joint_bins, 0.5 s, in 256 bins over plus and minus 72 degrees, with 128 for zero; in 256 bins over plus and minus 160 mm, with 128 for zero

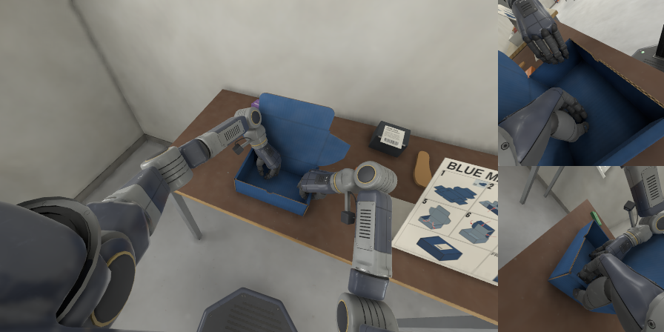R joints -6 23 1 90 34 -92 -75, 493 -69 843, 20 -2 -98, 12 99 0, 4, tips 16 35 124, 22 54 125, 4 55 125, -12 55 121, -28 55 109. L joints 15 61 -64 38 83 -82 -87, 566 99 799, -2 13 -99, 22 97 12, 6, tips 15 -36 124, 21 -57 125, 4 -57 125, -13 -58 122, -27 -60 109. Torso joints 582. Base. Camera 112 19 1437, 59 19 -79, 30 -96 0

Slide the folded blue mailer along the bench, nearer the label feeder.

128 129 128 126 128 128 127 0 128 128 128 127 127 127 128 128 128 128 128 128 128 127 128 126 129 128 125 129 128 127 17 128 128 128 128 128 128 128 128 128 128 128 128 128 128 128 128 129 127 128
